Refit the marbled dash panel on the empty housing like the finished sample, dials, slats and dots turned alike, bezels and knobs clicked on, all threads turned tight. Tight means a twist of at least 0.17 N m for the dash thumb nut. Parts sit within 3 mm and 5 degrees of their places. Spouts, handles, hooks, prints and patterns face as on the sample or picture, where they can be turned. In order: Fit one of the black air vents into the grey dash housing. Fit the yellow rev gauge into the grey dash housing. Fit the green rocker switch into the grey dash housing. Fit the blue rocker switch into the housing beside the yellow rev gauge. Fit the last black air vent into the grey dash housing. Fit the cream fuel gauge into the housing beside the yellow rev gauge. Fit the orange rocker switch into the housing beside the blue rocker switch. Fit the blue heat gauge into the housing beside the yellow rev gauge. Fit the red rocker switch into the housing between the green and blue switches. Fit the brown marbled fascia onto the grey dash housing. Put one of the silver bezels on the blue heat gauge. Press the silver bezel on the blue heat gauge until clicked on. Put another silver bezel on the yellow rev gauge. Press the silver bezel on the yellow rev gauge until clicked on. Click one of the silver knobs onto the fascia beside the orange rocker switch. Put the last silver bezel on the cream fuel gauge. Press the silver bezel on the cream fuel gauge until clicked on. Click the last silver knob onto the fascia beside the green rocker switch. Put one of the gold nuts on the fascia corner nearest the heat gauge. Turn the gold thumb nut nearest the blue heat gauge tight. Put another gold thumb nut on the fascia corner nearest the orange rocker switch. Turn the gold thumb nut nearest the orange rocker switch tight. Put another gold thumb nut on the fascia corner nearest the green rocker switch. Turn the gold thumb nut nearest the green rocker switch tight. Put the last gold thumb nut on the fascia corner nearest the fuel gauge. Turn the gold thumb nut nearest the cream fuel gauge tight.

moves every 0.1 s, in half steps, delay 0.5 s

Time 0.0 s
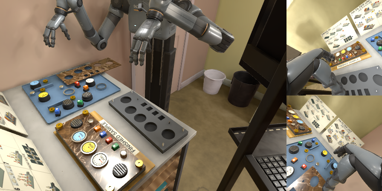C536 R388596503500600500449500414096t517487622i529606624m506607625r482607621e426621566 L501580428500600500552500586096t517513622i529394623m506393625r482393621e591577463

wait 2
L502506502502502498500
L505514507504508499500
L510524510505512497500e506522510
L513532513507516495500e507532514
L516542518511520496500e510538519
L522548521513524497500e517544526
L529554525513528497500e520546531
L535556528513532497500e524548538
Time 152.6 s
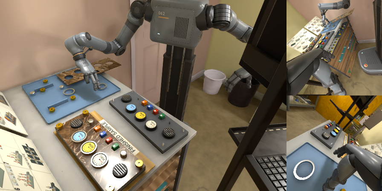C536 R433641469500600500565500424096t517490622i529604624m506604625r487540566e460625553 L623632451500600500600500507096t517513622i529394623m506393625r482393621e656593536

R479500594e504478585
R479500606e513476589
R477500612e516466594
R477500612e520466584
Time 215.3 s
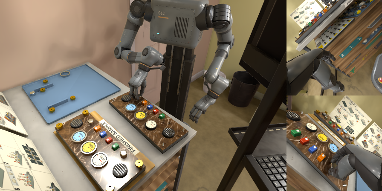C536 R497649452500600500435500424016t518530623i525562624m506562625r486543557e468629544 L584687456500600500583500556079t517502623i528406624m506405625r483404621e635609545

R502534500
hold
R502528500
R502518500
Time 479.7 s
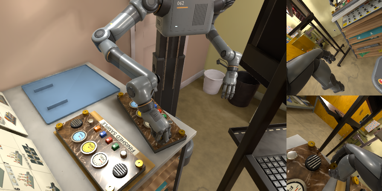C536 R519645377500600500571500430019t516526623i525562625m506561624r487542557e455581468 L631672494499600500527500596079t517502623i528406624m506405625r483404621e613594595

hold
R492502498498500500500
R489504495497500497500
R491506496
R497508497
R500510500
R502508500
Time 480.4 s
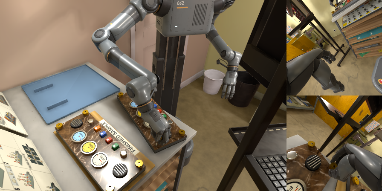C536 R519645377500600500571500430019t516526623i525562625m506561624r487542557e455581468 L631672494499600500527500596079t517502623i528406624m506405625r483404621e613594595

R500508498m500494498r500501499
R501508496
R500508498
R500510500
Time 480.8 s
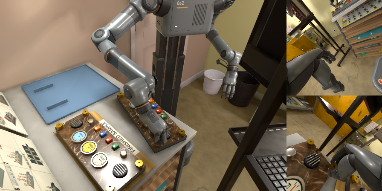C536 R517647376501600499571498430019t516526623i525562625m506561624r487542557e455581469 L631672494499600500527500596079t517502623i528406624m506405625r483404621e613594595

hold
hold
hold
R500504500502500502500t504528490i499483493m500489495r500500501
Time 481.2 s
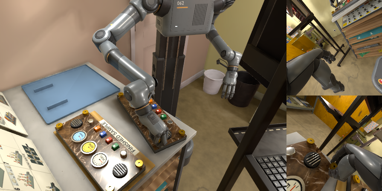C536 R517648376501600498571498430019t516526623i525562625m506562624r486543556e456582469 L631672494499600500527500596079t517502623i528406624m506405625r483404621e613594595

R500508498502502502500t505531489i498481493m500487494
R500508498502516502500t505532488i498480492m500486494
R500504498502534502500
R498504498500560500500m500488495
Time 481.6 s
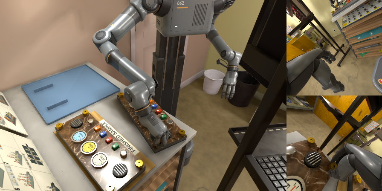C536 R517650376501600499571498430019t516526623i525562625m506562625r486543556e456583469 L631672494499600500527500596079t517502623i528406624m506405625r483404621e613594595

R498504498500582500500r500500499
R498504500500598500500
R498504498500606500500
R498504500500610500500
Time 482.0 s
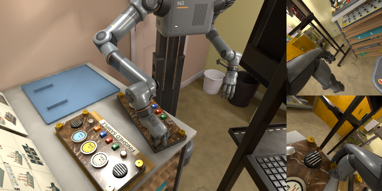C536 R518651376500600500568500427018t516526623i525561625m506560624r486543557e457584469 L632672494499600500527500596079t517502623i528406624m506405625r483404621e613594595

R498504500500610502500
R498504500502610502500e597530468
R498504500502610500500
R498506500502608500500
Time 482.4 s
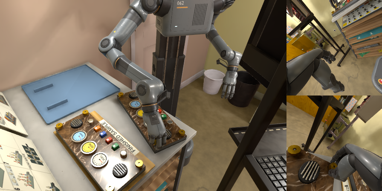C536 R518651375500600500519500402018t516526623i525561625m506560624r486543556e463595474 L631672494499600500527500596079t517502623i528406624m506405625r483404621e613594595

R500506500502608500500
R500506500502610500500
R500506500502610500500
R500506500502606500500
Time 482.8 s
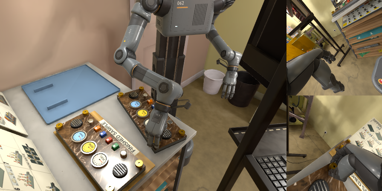C536 R517651375500600500443500418018t516526623i525561625m506560624r486543556e481605471 L632672494499600500527500596079t517502623i528406624m506405625r483404621e613594595

R502508500502604500500e580408426
R504508501502584500500e560404433
R504508501502556498500e541420452
R508510502503536497500e534428465
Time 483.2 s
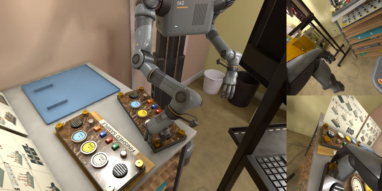C536 R516650375501600500401501485018t516526623i525561625m506560624r486543556e504603461 L632672495499600500527500596079t517502623i528406624m506405625r483404621e613594595

R506508501500524498500e528440474
hold
hold
hold
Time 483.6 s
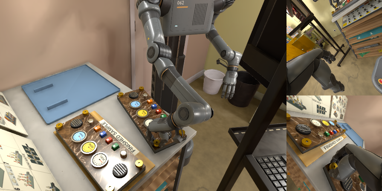C536 R516650375499600500416499555018t515527623i525561625m506561624r486543556e521586447 L632672495499600500527500596079t517502623i528406624m506405625r483404621e613594595

R504508499501500496500
R504508501
hold
R504508499500500498500
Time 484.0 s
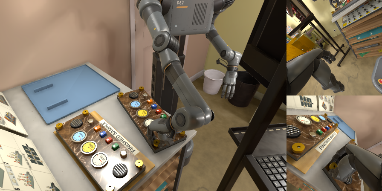C536 R516650375499600500428499570018t516527623i525561625m506561624r486543556e526575442 L631672495499600500527500596079t517502623i528406624m506405625r483404621e613594595

hold
hold
R504504501t502517495i499490497m500493497e493514503
R500498500t500501500i500499500m500499500e482526506
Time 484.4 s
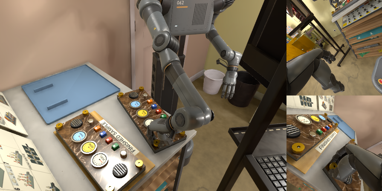C536 R516650375500600500429500570018t516527623i525561625m506561624r486543556e526575442 L631672495499600500527500596079t517502623i528406624m506405625r483404621e613594595

R498494498t500499500i500501500m500501500e478524505
R500488498500498498500t500499500i500501500m500501500e480520506
R502482500500490500500t500499499i500502499m500502499e482530515
R504478501498478500500t500498499i500502499m500502499e498540526
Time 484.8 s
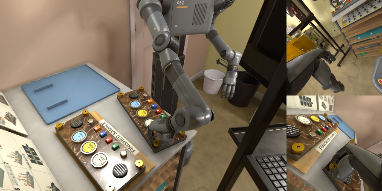C536 R516650375499600500429500570018t516527623i525561625m506561624r486543556e526575442 L631672495499600500527500596079t517502623i528406624m506405625r483404621e613594595

R502488500498446498500t500493500i501510499m500509499r500499504e497570549
R498496502500414500500t501496501i501508500m500508500r500497506e469592567
R498500502500394502500t501499501r500497507
R500500502500388500500i500501500r500499506
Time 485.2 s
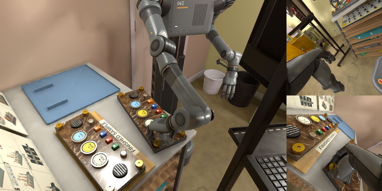C536 R516649375500600501428500570023t516525623i525564626m506564625r486543556e522580443 L631672494499600500527500596079t517502623i528406624m506405625r483404621e613594595

R502502502500388500500r500500504
R502502500500390500500r500501503
R502500500500390500500r500500502
R502500500500390500500e398512553
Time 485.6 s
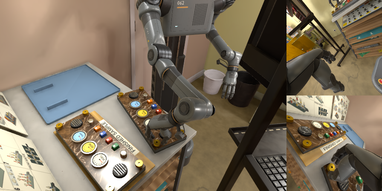C536 R516646375501600500407501538035t516520623i526572625m506571624r487541559e519594452 L632672494499600500527500596079t517502623i528406624m506405625r483404621e613594595

R502500500498390500500
R502500500500390498500
R502500500500390498500e403468521
R502500498500390498500
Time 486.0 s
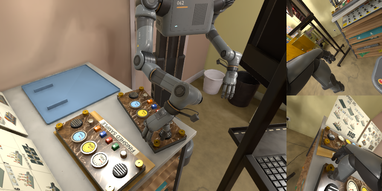C536 R516646375500600501410500457035t517521624i526572625m506572624r487540566e501607467 L631672494499600500527500596079t517502623i528406624m506405625r483404621e613594595

R500500500500390498500
R500498500501390496500
R500496498501394496500
R497498497503398497500e483440447
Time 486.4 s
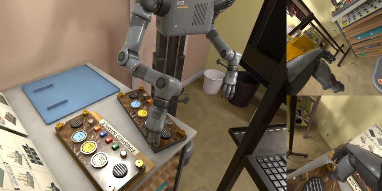C536 R517646376498600501470500405035t517521624i526572625m506572624r487540567e480608477 L631672494499600500527500596079t517502623i528406624m506405625r483404621e613594595

R497498497502400498500
R500496498501398496500
R502494498501394496500
R502496498503392497500
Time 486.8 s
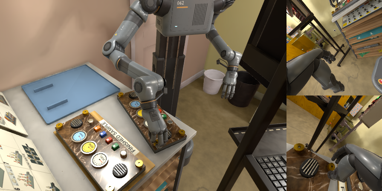C536 R517647377498600500549501413035t517521624i526572625m506572624r487540567e463596476 L631672494499600500527500596079t517502623i528406624m506405625r483404621e613594595

R502494498502404498500
R502494498502428498500
R502496498502456498500
R502496500502480500500
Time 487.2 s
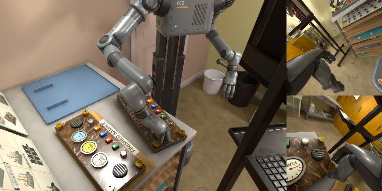C536 R516647377498600499596501471035t517521624i526572625m506572624r487540567e463586464 L631672494499600500527500596079t517502623i528406624m506405625r483404621e613594595

hold
R498498500500498500500
hold
hold
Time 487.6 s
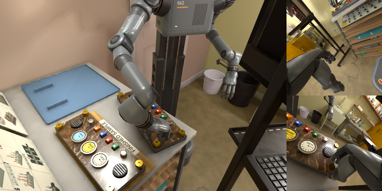C536 R516647376500600499593500538035t517521624i526572625m506572624r487540567e479580449 L632672494499600500527500596079t517502623i528406624m506405625r483404621e613594595

R502500500
hold
R500502500t500504500i500497500m500497500
R501514496t500509500i499491500m500491500
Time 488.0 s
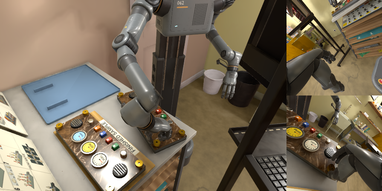C536 R516646376500600499588500547035t517521624i526572625m506572624r487540567e483579446 L631672494499600500527500596079t517502623i528406624m506405625r483404621e613594595

R503524495t500502500i500499500m500499500
R503518495t501510498i500496499m500496499r500500499
R503508497t502521494i499491498m500492497r500500497
Rt503531488i499485495m500486494
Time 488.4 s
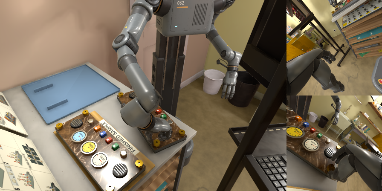C536 R517646376500600499588500547035t517521624i526572625m506572624r487540567e483579446 L632672494499600500527500596079t517502623i528406624m506405625r483404621e613594595

R503500503500502500500t503529488i499486495m500488495r500500497
R504500501500508500500t503530488i499485495m500488495r500500497
R504500501500520500500i499486496r500500497
R504500501500540500500r500500497
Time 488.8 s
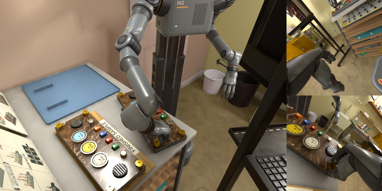C536 R517650375500600499588500547025t517526624i525568624m506568624r487540567e486579445 L631672494499600500527500596079t517502623i528406624m506405625r483404621e613594595

R502500500500562500500r500500497
R502500500500584500500
R502500498500598498500r500501498
R502500498498602498500
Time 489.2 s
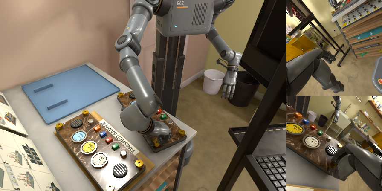C536 R516650375500600499590500544018t517530623i525565624m506564623r487540563e485579445 L631672494499600500527500596079t517502623i528406624m506405625r483404621e613594595

R502500498498602500500e451528573
R503500497498602500500r500501499e479544569
R503498497498602500500
R503498497498604500500
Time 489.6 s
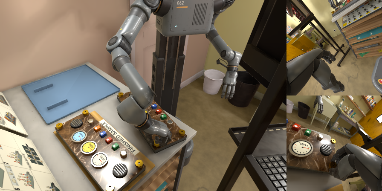C536 R516650376499600500600501503018t516530623i525565624m506564623r487540559e473585455 L631672494499600500527500596079t517502623i528406624m506405625r483404621e613594595

R501500494498604500500t505529488r500501499e556568541
R501500496498606500500
R499500496498608502500
R499500496498608502500
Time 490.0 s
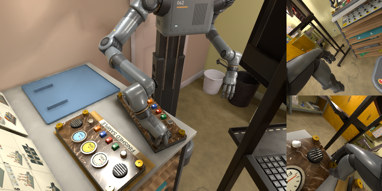C536 R517650376499600501575501434018t516530623i525565624m506564623r487541558e463592471 L631672495499600500527500596079t517502623i528406624m506405625r483404621e613594595

R499500496500606502500e592522473
R497500495500606502500
R497500495500606502500
R498502498502608502500e595478441
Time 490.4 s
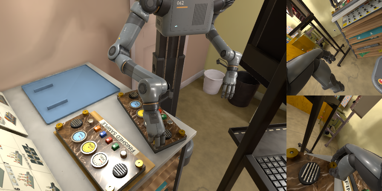C536 R517650376500600501509501400018t516530623i525565624m506564623r486543557e473605479 L631672495499600500527500596079t517502623i528406624m506405625r483404621e613594595

R500502498502608502500
R500502500502606502500e581450430
R498502500502606500500
R498502500502606500500
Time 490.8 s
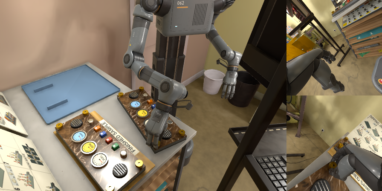C536 R517650375500600500436501423018t516530623i525565624m506564623r486543556e492611475 L632672495499600500527500596079t517502623i528406624m506405625r483404621e613594595

R500504502502600500500
R501502504502578500500
R503504505502552500500
R501504504502532500500
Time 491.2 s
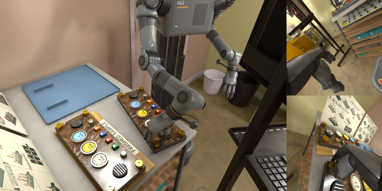C536 R517650375500600500400500491018t516530623i525565624m506565623r486543556e511604462 L632672494499600500527500596079t517502623i528406624m506405625r483404621e613594595

R501502506500516500500
R499502506500506500500
R499502504
hold
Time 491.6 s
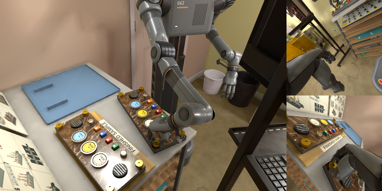C536 R517650375500600500418500558018t517530623i525565624m506564623r486543556e524585447 L632672494499600500527500596079t517502623i528406624m506405625r483404621e613594595

Rt503519493i499490497m500492497
R500500500t501505499i500498500m500498500
R500496498t500499500i500501500m500501500e491508502
R502492498t500499500i500501500m500501500e482522506
